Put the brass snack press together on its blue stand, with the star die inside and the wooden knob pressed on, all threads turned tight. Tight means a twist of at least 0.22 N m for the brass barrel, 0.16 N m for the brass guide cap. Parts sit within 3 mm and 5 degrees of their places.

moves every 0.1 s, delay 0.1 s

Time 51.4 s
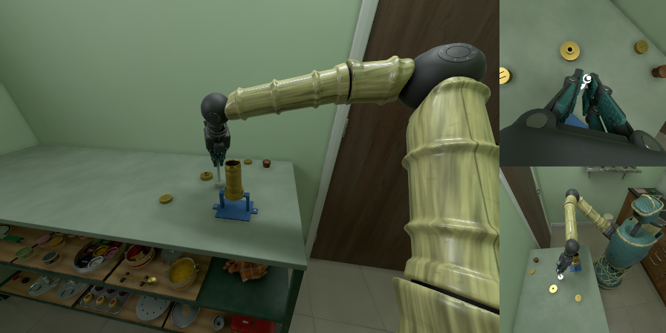C528 R468569397486588545595501530011e592501343 E481528

R500454498501497500500
R501450496500496500500e506493491
R502448494500496500500
R503448493501496500500
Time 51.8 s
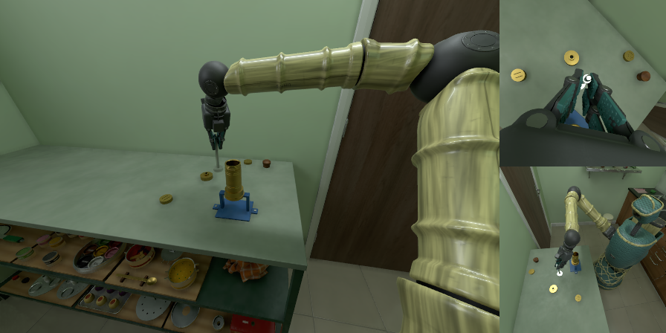C528 R469549396484588544594501534011e594498339 E481528

R503447489501496500500
R505449485500496500500
R508452480500496500500
R511458475500496500500
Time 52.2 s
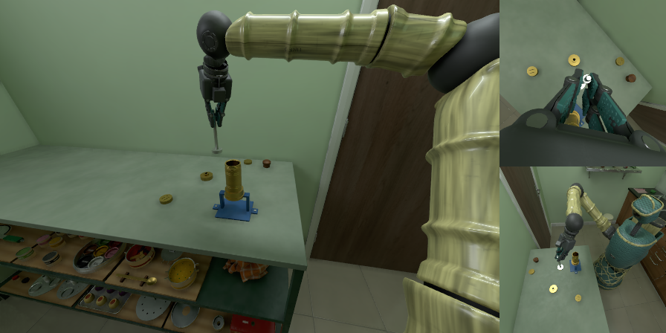C528 R471528391481588543592500540011e596493333 E481528

R515467467501495500500
R518480462500496500500
R520494459500496500500
R521505459500496500500
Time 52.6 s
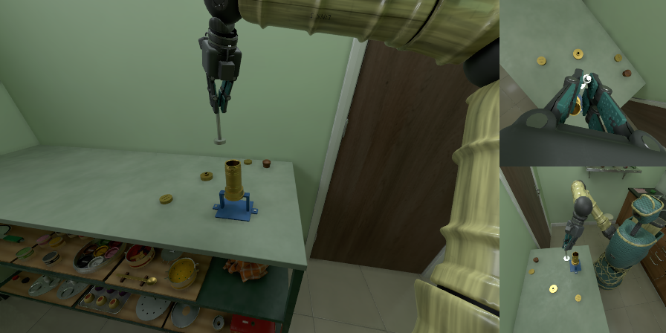C528 R478516376478588542589500546011e603491326 E481528

R519512465e527511492
R516512475499499500500e521511495
R509509487
R504504494
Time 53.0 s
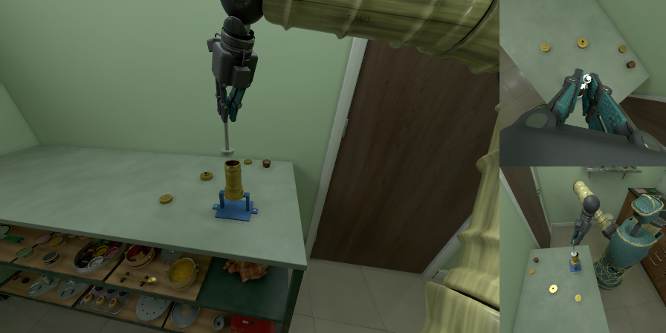C528 R486520363477588541587501549011e614494321 E481528

hold
hold
hold
hold
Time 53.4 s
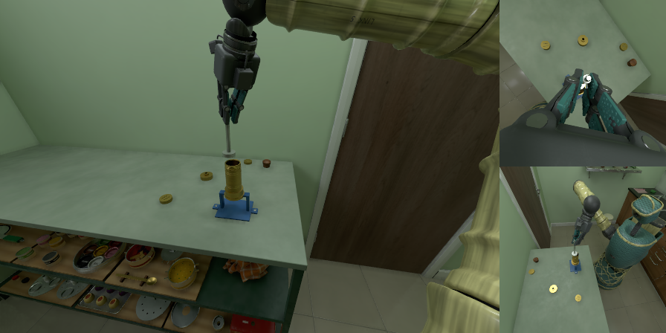C528 R487521363477588541587500548011e616495321 E481528

hold
hold
R499500500
hold
hold
R500499499
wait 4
R503501496
R506503494
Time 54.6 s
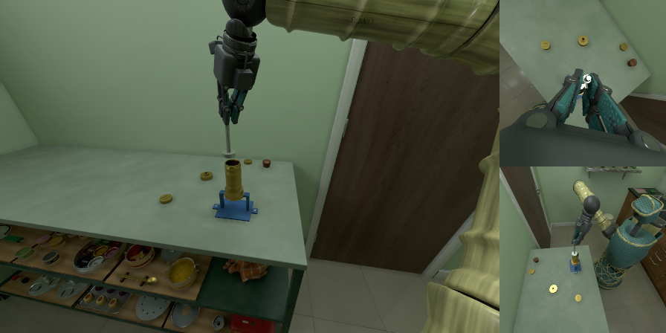C528 R486521363477588541587500548011e616495321 E481528

R507506494500499499500
R505509495
R502509497
R500507499
